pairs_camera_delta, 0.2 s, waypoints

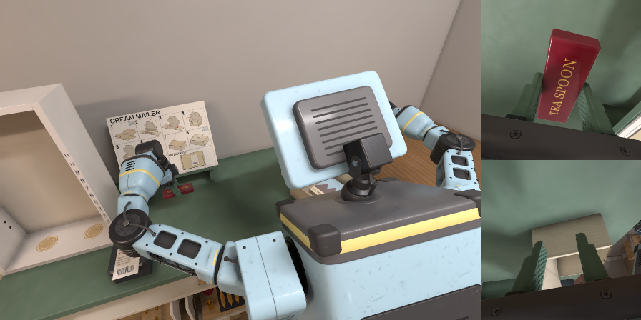R 561 -35 1073, -45 86 22, 52 46 -72, 36. L -253 121 938, 31 73 61, -31 -53 79, 41. Base. Camera 753, -8 -81 -58

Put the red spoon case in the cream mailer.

R: position x=+0 y=+0 z=+0 | L: position x=+53 y=+5 z=-13 rotation rx=+0.0 ry=-0.2 rz=-0.7 grip=-8 | base forward=+0 left=+0 turn_left=+0.0
